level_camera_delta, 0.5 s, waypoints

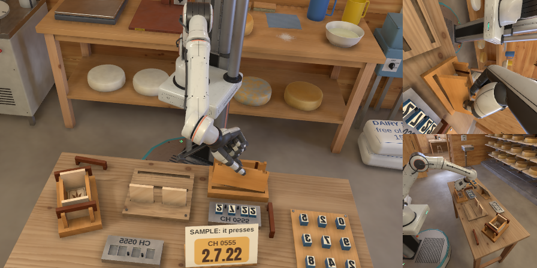R 193 958 918, 66 71 -23, 5 27 96, 0, tips 21 53 176, 23 79 178, 9 64 89, -14 61 79, -31 60 72. Base. Camera 1074, 4 66 75, 100 -6 0

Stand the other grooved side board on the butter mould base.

R500507501500500500500t507536484i507465483m500500500r500500499l501500500 B500500500
